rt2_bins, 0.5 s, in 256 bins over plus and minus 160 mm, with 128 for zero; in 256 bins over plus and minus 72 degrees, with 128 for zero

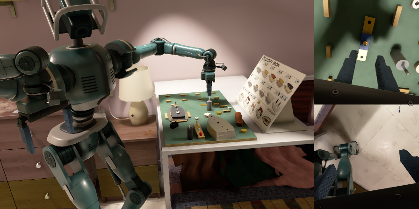R 307 -370 275, 0 0 -100, 0 -100 0, 110. L 341 588 93, 0 -1 -100, 52 -85 0, 33. Base. Camera 901 -714 603, -53 76 -38, 83 56 -6

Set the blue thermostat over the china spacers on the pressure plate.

0 128 128 128 128 128 128 0 130 133 118 128 128 130 179 128 128 128
